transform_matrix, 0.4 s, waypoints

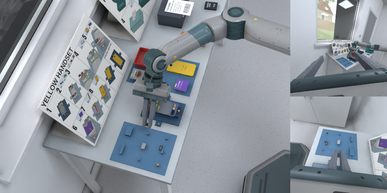R 717 -6 59, 4 59 -81, 100 -6 0, 10. L 472 464 287, 72 -69 -7, -66 -71 27, 128. Base. Camera 444 546 1407, 20 -43 -88, -96 -26 -10
right matrix: 0.051 0.998 0.035 0.717 0.805 -0.062 0.591 -0.006 0.592 -0.002 -0.806 0.059; gripper: 0.010
left matrix: 0.235 -0.655 0.718 0.472 0.148 -0.706 -0.692 0.464 0.961 0.269 -0.069 0.287; gripper: 0.128
base: 0.000 0.000 0.000

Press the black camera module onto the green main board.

right matrix: 0.051 0.998 0.034 0.726 0.805 -0.062 0.590 -0.087 0.591 -0.003 -0.807 0.070; gripper: 0.006
left matrix: 0.235 -0.655 0.718 0.472 0.146 -0.707 -0.692 0.464 0.961 0.267 -0.070 0.287
